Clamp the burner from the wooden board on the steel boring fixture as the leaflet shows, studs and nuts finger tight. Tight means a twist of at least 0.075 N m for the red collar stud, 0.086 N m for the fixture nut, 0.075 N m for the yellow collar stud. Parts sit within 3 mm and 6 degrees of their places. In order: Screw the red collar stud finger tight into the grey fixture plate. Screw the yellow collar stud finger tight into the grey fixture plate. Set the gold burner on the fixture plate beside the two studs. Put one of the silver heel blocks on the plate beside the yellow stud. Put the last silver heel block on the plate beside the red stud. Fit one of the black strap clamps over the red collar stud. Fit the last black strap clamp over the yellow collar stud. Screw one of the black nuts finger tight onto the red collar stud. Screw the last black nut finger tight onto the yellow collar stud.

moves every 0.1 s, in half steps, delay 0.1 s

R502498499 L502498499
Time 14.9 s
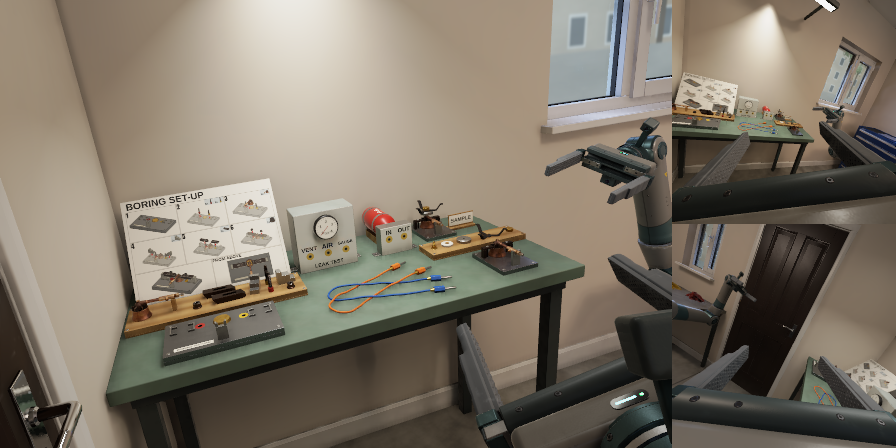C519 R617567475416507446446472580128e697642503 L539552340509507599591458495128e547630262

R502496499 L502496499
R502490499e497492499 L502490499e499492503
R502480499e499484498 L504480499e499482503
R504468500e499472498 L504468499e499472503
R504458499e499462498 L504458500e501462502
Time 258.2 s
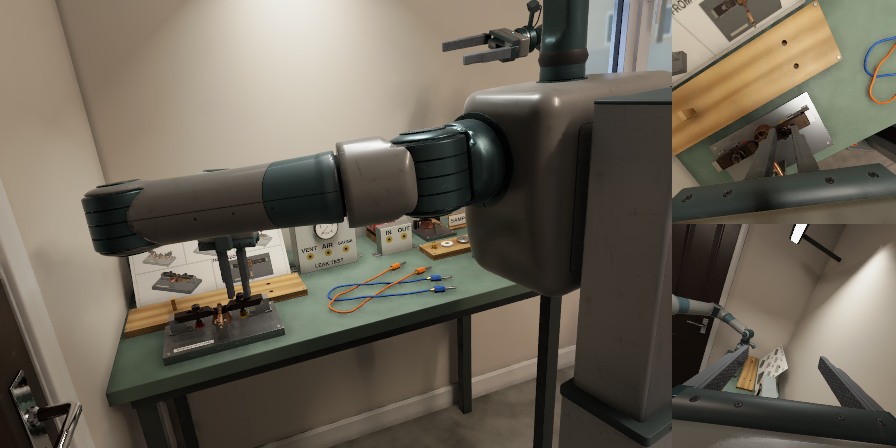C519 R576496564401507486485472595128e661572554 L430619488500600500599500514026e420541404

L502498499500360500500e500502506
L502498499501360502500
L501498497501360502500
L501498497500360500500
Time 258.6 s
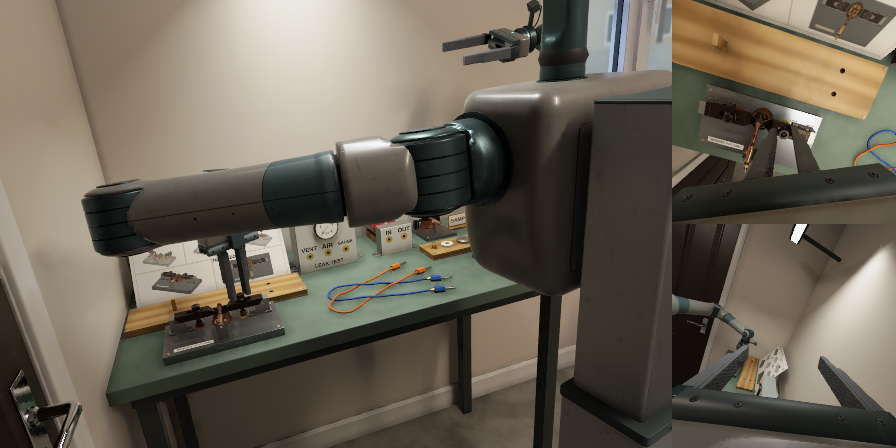C519 R576496564401507486485472595128e661572554 L430619489500600500558500581026e420541404

L501498497500360500500e500502506
L501498497500360500500
L502498499500360500500
L502498499500384500500
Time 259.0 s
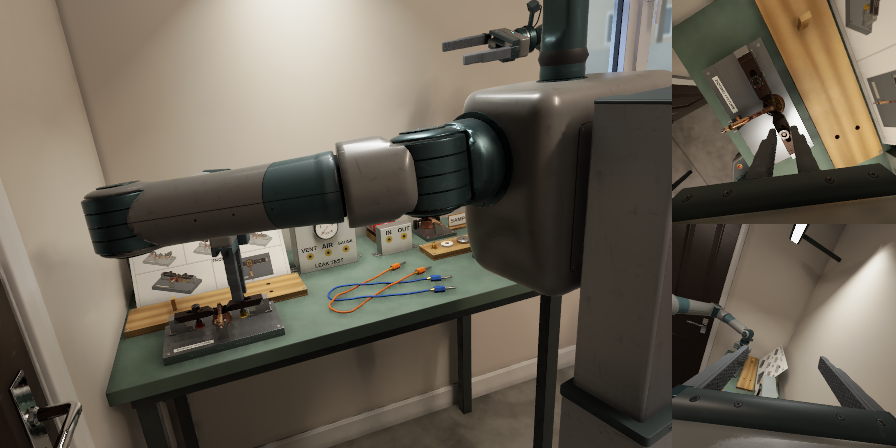C519 R576496564401507486485472595128e661572554 L430619488500600500482500598026e420542404

L502498499500426500500
hold
hold
L501498497500500500473
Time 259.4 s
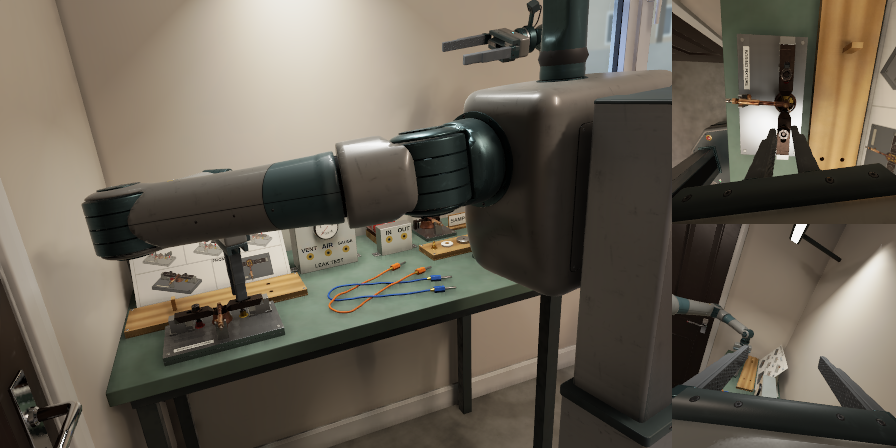C519 R576496564401507486485472595128e661572554 L430619489500600500451500587026e420542404

hold
hold
L501498497500500500500
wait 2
L501498497500544500500e500496504
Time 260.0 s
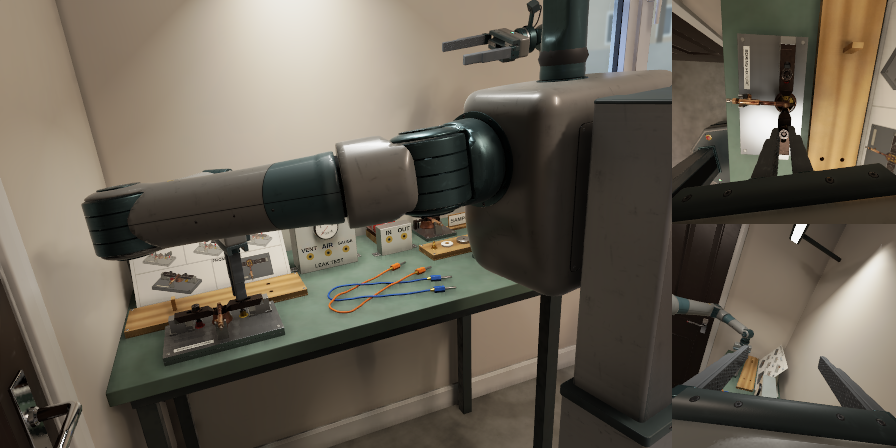C519 R577496564401507486485472595128e661572554 L430619488500600500452500588016e420542404

L501498497500590500500
L501498497500624500500
L501498497500636500500e500494511
L502498499500638500500
